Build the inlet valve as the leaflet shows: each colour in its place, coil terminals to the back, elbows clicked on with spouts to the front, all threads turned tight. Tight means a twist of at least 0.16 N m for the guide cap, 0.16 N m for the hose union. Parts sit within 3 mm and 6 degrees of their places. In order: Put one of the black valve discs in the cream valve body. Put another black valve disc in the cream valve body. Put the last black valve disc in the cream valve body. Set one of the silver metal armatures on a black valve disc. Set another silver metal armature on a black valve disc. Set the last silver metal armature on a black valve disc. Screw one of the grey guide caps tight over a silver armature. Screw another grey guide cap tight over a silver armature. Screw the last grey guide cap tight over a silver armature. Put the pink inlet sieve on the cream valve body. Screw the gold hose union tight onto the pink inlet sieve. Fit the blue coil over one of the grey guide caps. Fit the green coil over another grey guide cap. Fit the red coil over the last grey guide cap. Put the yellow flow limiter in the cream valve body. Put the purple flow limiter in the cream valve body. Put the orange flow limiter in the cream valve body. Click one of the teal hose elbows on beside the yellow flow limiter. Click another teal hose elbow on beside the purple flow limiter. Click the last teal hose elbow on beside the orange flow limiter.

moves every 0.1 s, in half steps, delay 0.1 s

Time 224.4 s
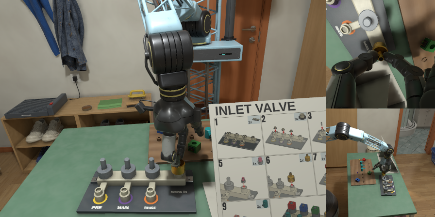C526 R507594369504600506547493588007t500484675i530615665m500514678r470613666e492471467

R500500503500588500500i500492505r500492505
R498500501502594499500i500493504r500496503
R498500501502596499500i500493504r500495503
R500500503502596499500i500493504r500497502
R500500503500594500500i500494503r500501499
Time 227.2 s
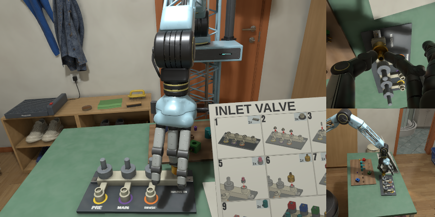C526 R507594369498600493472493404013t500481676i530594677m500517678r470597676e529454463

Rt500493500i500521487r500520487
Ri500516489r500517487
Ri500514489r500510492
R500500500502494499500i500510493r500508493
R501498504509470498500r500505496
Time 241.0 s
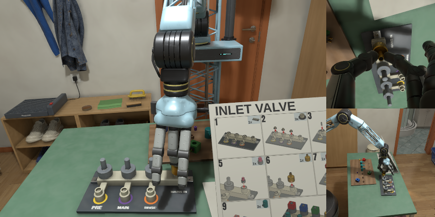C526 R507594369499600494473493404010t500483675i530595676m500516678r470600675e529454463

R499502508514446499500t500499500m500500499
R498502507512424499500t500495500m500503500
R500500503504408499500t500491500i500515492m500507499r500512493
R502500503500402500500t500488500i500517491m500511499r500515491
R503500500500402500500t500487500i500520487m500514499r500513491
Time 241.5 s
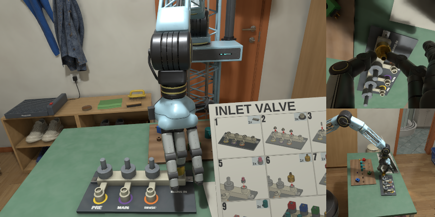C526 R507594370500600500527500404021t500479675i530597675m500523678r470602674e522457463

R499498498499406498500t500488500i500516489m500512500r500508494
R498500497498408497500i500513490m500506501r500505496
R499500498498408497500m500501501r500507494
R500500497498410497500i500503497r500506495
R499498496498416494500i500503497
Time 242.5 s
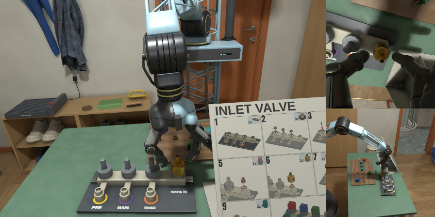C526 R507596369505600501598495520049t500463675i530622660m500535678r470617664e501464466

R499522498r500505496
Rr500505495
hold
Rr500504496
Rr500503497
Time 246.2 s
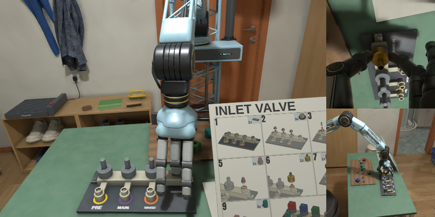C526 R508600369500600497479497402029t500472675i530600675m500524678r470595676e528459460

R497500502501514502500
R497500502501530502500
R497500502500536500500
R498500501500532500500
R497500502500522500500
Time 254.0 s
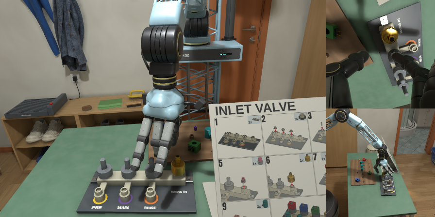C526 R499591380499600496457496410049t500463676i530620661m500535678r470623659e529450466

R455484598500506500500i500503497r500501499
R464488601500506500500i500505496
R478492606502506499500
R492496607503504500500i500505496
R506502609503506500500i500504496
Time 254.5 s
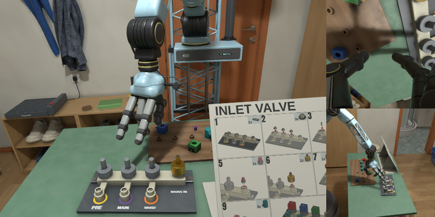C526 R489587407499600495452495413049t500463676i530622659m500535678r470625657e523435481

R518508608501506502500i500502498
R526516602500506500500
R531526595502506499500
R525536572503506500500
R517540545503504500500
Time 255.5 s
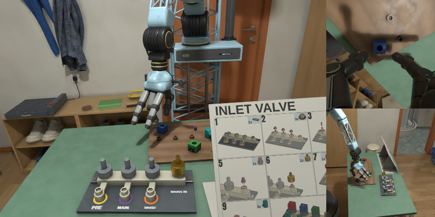C526 R496596439497600496445495417049t500463676i530625656m500535678r470625657e525425492

R500500500
R500508500t500502500m500498500
R500526500500498500500t500504499i500498502m500494499r500499501
R500540500t500501500i500499500m500499500r500500499
R500542500t500502500i500499500m500497500r500499500
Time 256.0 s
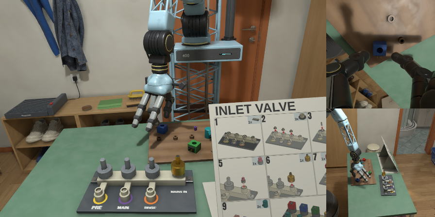C526 R496600439497600496446495416044t500465676i530625657m500532677r470624657e524427490

R501538502t500500501i500501499m500501501r500501499
R500530500
R500518500
R500506500
hold
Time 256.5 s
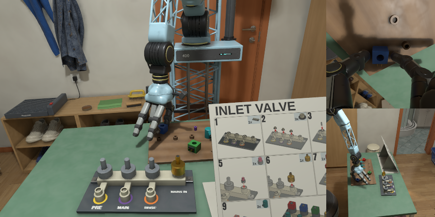C526 R496608439497600496446495416045t500465676i530625656m500533678r470625656e521433484

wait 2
Rt500505500m500496500
Rt500506500m500495500
Rt500506500m500495500
Rt500506500m500495500
Rt500506500m500495500
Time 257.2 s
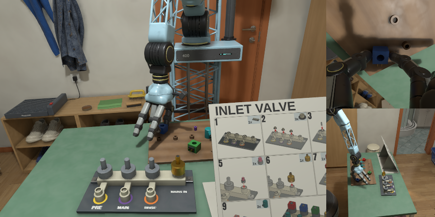C526 R496608439497600496446495416036t500470676i530625657m500528678r470625656e521433484

Rt500506500m500495500
Rt500504498i500499501m500494498r500499501
Rt500509496i500493506m500486495r500493506
Rt500514494m500478491
Ri500493506m500478492r500493506
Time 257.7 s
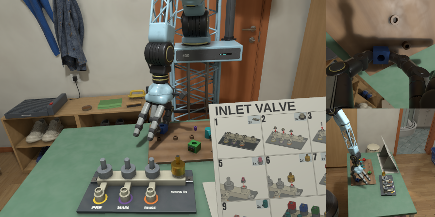C526 R496608439497600496446495416029t500473676i530622660m500526678r470622659e521433484

R498492494500504500500t500515495i500492506m500477492r500492506
R495476486500510500500i500492506r500492506
R489466466500522500500i500492506r500492506
R478462439500536500500i500492505r500492505
R472462418502540499500i500492505r500492505
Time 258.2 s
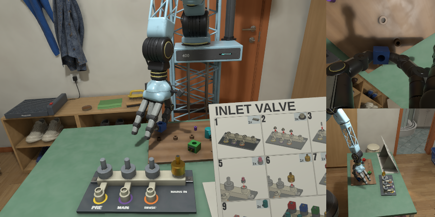C526 R495603434497600496436495423028t500474676i530611668m500525678r470611668e523431485

R469464410500538500500i500494504r500493504
R466466407500536500500i500493504r500493504
R466468407500532500500i500496502r500494503
R468470406500530500500
R466470407498530501500i500498501r500496501
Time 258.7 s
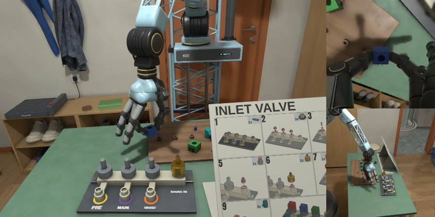C526 R486593409497600498414496450028t500474676i530600674m500525678r470600674e530437477

R468472406498532501500i500497501r500496501
R465474406498534501500
R465478406498536501500
R468480406500538500500i500497501r500499501
R471486416500540500500
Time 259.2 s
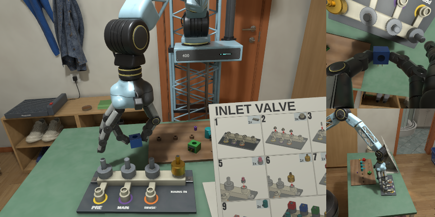C526 R477586383496600500402496480028t500474676i530597675m500525678r470595676e532450466

R476496433498540501500
R484502457498532501500
hold
hold
R500498503498500501500
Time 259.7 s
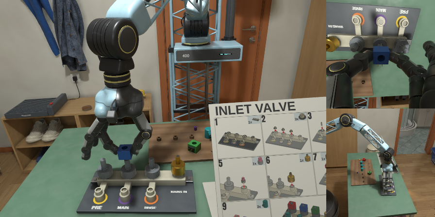C526 R472586371496600501400496506028t500474676i530595676m500525678r470595676e531463457

hold
hold
R500506500
R499514498
R499524498
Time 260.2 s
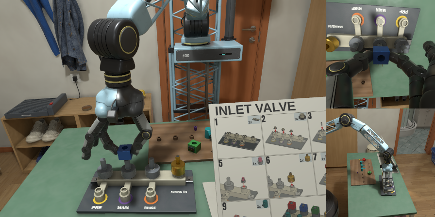C526 R472586371495600501400495506028t500474676i530595676m500525678r470595676e531463457

R500528500
R500530500
R500530500
R500526500
R500520500
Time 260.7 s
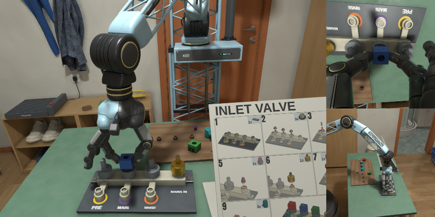C526 R472594371495600501400495506028t500474676i530595676m500525678r470595676e530467455

R500510500
hold
R500502500
hold
Rt500511497m500483494
Rt500504499m500494498
Rt500499500m500500501
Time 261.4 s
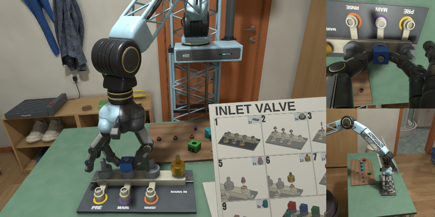C526 R472596371495600501400495506028t500474676i530595676m500525678r470595676e530468455

Rm500501500
Rt500499500
Rm500501500
Rt500497500m500503500
Rt500496500m500504500
Rt500496500
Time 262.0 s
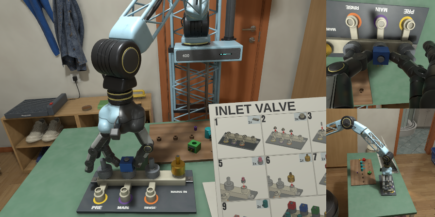C526 R472596371495600501400495506034t500471676i530595676m500528678r470595676e530468455

Ri500512494m500501500r500512494
R500496500i500520489r500519489
R501474502500498500500i500520488r500523486
R506452505500490500500i500516489r500516489
R521446514500458500500i500511491r500512491
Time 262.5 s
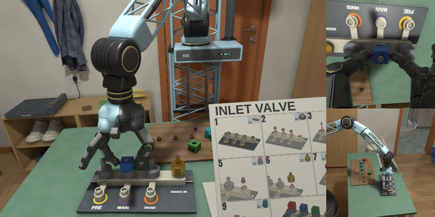C526 R472594371495600501400495505040t500467676i530612667m500531678r470612667e530467455

R536454523500426500500i500508493
R550468535500410500500r500504496
R563480545500406500500r500502498
R576494552500406500500
R583502555500406500500
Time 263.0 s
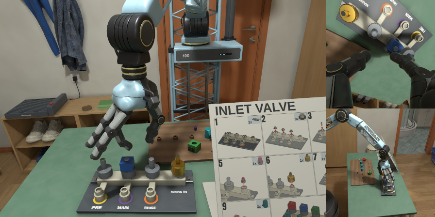C526 R483584378496600497418495444040t500467676i530624657m500531678r470621660e530450466

R585510558502406499500i500501500r500504496
R587516559502408499500r500504496
R585524558502408499500
R583528555500406500500r500503497
R575530551500404500500
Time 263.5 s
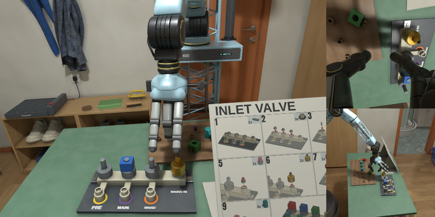C526 R506587394499600495492495400040t500467676i530625657m500530678r470622660e529437477

R567530547502404499500
R551530536502410499500
R536528523502418499500r500503497
R520518512502446499500
R506508505500480497500
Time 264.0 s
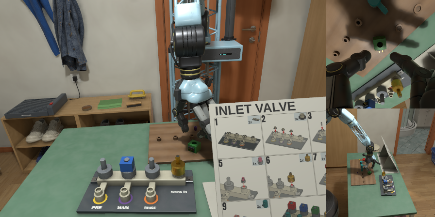C526 R523595404503600496571495430040t500467676i530625657m500530678r470621661e522436480

Rr500503497
hold
R500500500500500500500r500503497
R500514500r500503497
R500530500500498500500r500506494
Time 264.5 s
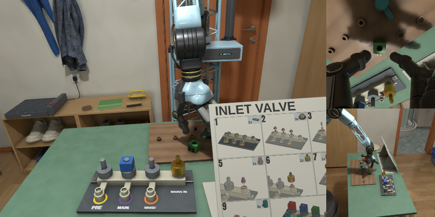C526 R524596405505600497577494437040t500467676i530625657m500530678r470618662e520437480

R500540500
R500542500
R500536500
R500526500
R498514501
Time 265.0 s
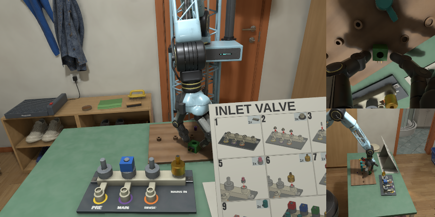C526 R524606405505600497578494437040t500467676i530625657m500530678r470619662e519442475

R498504501
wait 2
Rt500503500m500497500
Rt500505500m500495500
Rt500505500m500495500
Rt500505500m500495500
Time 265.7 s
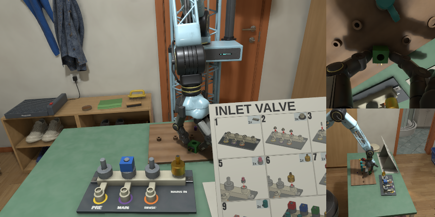C526 R524608405505600497578494437034t500470676i530625657m500527678r470619662e519443474

Rt500501500m500495500
Rt500505499i500498501m500493498r500505496
Rt500510497i500495505m500485495r500502499
Rt500515494i500493506m500478491r500497502
R500492500i500492506r500492506
R499472498t500516495i500492506m500478492r500492506
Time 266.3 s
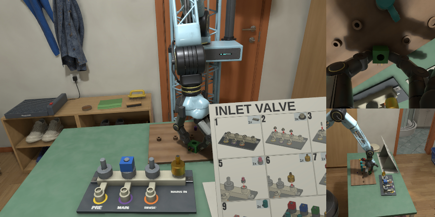C526 R524608405505600497578494437028t500473676i530619662m500524678r470618663e519443474

R494450495500514500500i500492506r500492506
R486432488500548500500i500492505r500492505
R476428476502578499500i500492505r500492505
R466434463502592499500t500515495i500492505r500493504
R455444452503598500500i500492505r500493504
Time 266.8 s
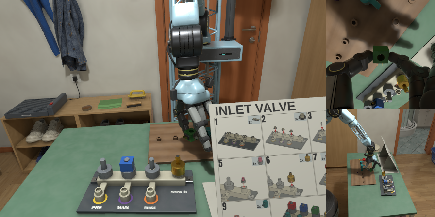C526 R519592401503600495546494411028t500473676i530607670m500525678r470606671e523436480

R449456444501598502500i500492505r500494503
R443466440500598500500
R439476438500598500500r500496502
R437486438501598502500
R441494437501598502500r500496501
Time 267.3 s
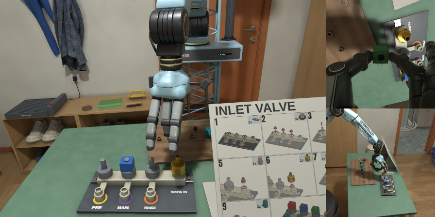C526 R504582386499600496456496410028t500473676i530598675m500525678r470598675e533439475

R446500440500596500500
R451504450498594501500
R458508459500594503500
R471514469500590503500
R480516478498576501500
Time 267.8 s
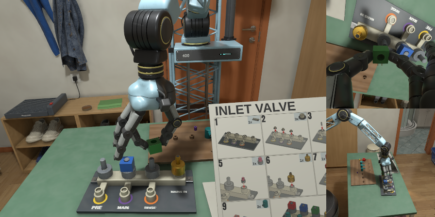C526 R491583372496600500402496480028t500473676i530598676m500525678r470595676e539453462

R490510490498542501500
R496502498
hold
hold
R498508501
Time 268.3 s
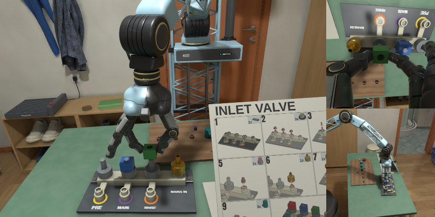C526 R489585370495600501400495506028t500473676i530598676m500525678r470595676e541459458

R500516503
R501524502
R500528500
R500530500
R500530500
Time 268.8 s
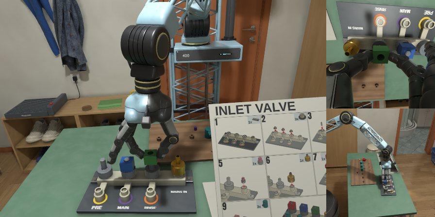C526 R489591370495600501400495506028t500473676i530598676m500524678r470595676e541461457

R500526500
R500520500
hold
hold
hold
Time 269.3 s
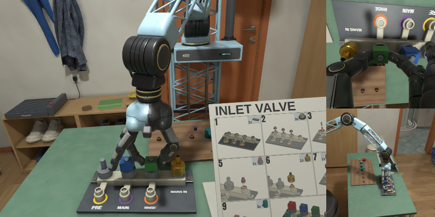C526 R489596370495600500400495506028t500473676i530598676m500524678r470595676e540464456

hold
R498504501t500507498m500488497
Rt500500499m500499500
Rt500499500m500501500
hold
R501502502t500499500m500501500
Ri500502499m500501500r500502499
R500498500t500496500m500505500
Rt500496500
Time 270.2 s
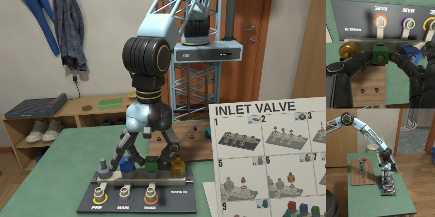C526 R489596370495600500400495506033t500471676i530598675m500527678r470595675e540464456

Rt500497500i500505497m500503500r500506497
Ri500512492r500513494
R501488502r500512494
R504464505i500508495r500508495
R515450516500478500500i500509494r500509494
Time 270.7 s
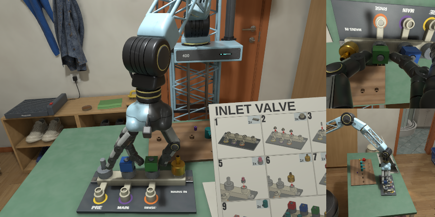C526 R489595370495600500400495506040t500467676i530608669m500530678r470607670e540464456

R533454533500440500500i500510493r500512492
R549464550500414500500i500510492r500511492
R563472562500408500500i500507494r500508494
R573482568502414499500i500505496r500504496
R575490568502420499500
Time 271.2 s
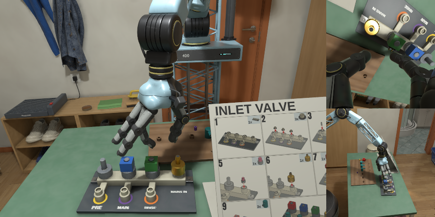C526 R499585380495600497412494452040t500467676i530622660m500530678r470620661e541446468

R577496567502426499500r500505496
R580500564500430500500
R585502561500432500500
R588506555502434499500
R589508550502436499500
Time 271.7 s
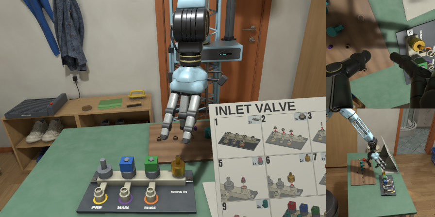C526 R521584398498600494465494407040t500467676i530624657m500530678r470624657e541432481

R590510544502436499500
R593510539502436499500
R595514535502436499500
R599516530500436500500
R600516524500434500500
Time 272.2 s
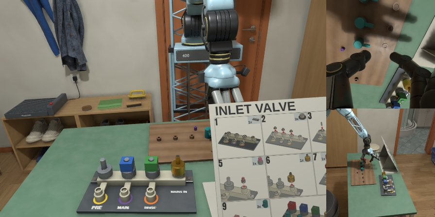C526 R546587410502600495526495403040t500467676i530624657m500530678r470625657e543427486

R599516520502430499500
R598518515502426499500
R597520514500420500500
R595522512499412498500
R580522509500412497500
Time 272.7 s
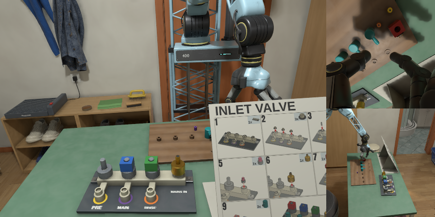C526 R573591415504600497582495442040t500467676i530624657m500530678r470625657e547429483

R556522504502418499500
R536516500500440500500
R517508502499472498500
hold
hold
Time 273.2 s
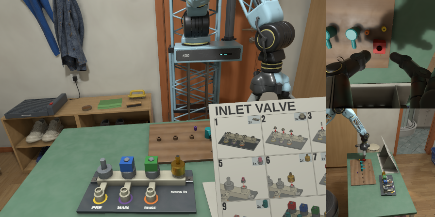C526 R587596416505600500600495501040t500467676i530624657m500530678r470625657e545435477

R499500498
hold
R500502500
R498516501500502500500
R497534500
